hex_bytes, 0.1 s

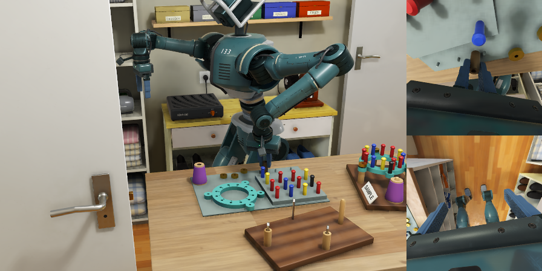R -258 433 1652, 0 100 0, -40 0 92, 110. L 208 628 1344, 14 94 32, -92 0 39, 17. Base. Camera 673, -1 36 93, 100 3 0

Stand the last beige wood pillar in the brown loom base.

8008008008008008000007EC8007CA800800800FF7800800800
